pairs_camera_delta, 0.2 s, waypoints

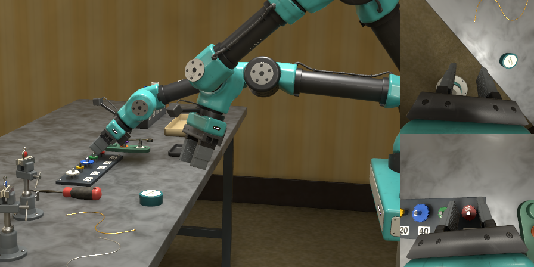R -313 39 2040, -73 66 20, 6 -23 97, 39. L -15 60 1506, -33 94 5, -47 -21 86, 44. Camera 550, 1 -97 -23

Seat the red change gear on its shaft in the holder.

R: position x=+7 y=-20 z=-5 rotation rx=-0.2 ry=+0.0 rz=-0.1 | L: position x=+0 y=+0 z=+0
